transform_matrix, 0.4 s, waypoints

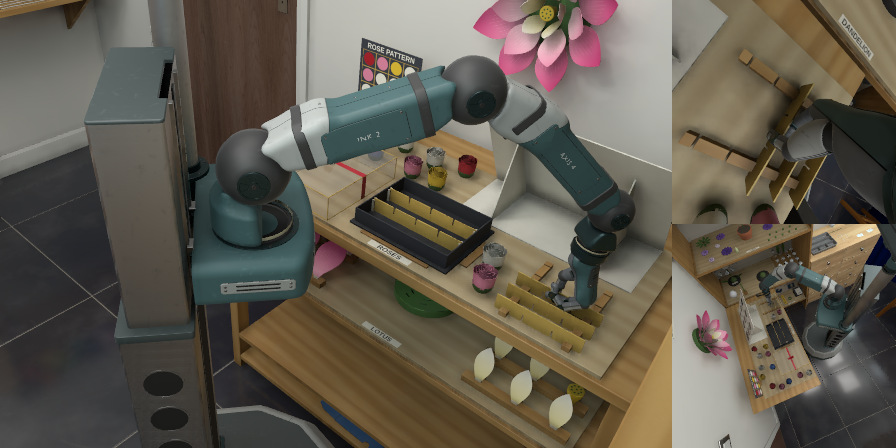R 623 9 35, -41 53 -74, 31 -69 -66, 0, tips 36 54 116, 21 47 121, 6 33 87. Base. Camera 38 -822 859, 15 79 -59, 99 -15 5
matrix: 0.857 0.311 -0.410 0.623 0.501 -0.687 0.526 0.009 -0.118 -0.657 -0.745 0.035; gripper: 0.000; thumb: 0.036 0.054 0.116; index: 0.021 0.047 0.121; middle: 0.006 0.033 0.087
base: 0.000 0.000 0.000

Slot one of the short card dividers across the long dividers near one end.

matrix: 0.855 0.314 -0.412 0.623 0.505 -0.686 0.524 0.009 -0.118 -0.656 -0.745 0.062; thumb: 0.031 0.055 0.117
